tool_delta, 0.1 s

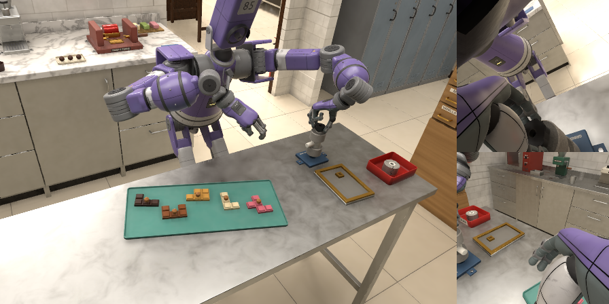R 126 630 1015, 31 88 36, 76 0 -65, 70, tips 15 4 124, 24 89 126, 7 89 125, -10 40 66. L 397 679 1147, 0 100 0, 70 0 -72, 32, tips 15 -23 125, 24 -69 125, 6 -70 125, -10 -43 56. Base. Camera 833, 4 58 81, 100 -8 0

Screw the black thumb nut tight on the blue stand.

R500500500500500500499t500500500i500500500m500500500r500500499 L501500500500500452502t500501500i499499500m500499500r500500500 B500500500
